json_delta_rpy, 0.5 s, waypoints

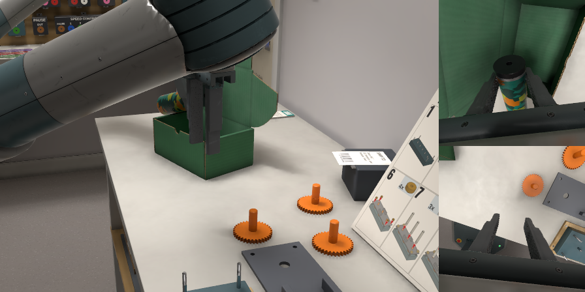R 470 -238 178, 0 0 -100, 1 -100 0, 50. L 637 116 145, 36 15 -92, -82 -43 -39, 52. Base. Camera 63 -997 501, 47 81 -36, 87 -50 1

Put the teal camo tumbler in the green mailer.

{"right": {"position": {"x": -0.1, "y": -0.4, "z": -0.1}}, "left": {"position": {"x": 22.4, "y": -77.1, "z": -20.6}, "rotation": {"roll": 14.4, "pitch": 13.1, "yaw": -8.5}, "grip": 0.31}, "base": {"forward": 0.0, "left": 0.1, "turn_left": 0.0}}
